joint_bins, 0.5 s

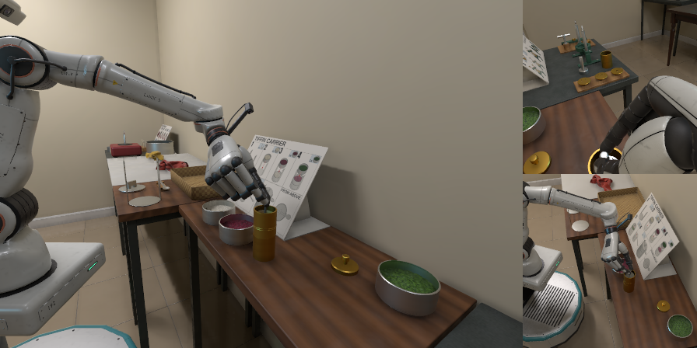R joints -19 11 100 -80 80 131, 696 1 939, 63 -11 -77, -16 -99 1, 0, tips 21 50 176, 23 79 178, 9 64 89, -14 61 79, -31 59 72. Torso joints 306. Camera 668 -581 1145, 3 97 -24, 100 -3 3

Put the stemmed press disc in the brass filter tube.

128 131 133 127 123 137 0 128 128 128 128 128 128 128 128 128 128 128 128 128 128 128 128
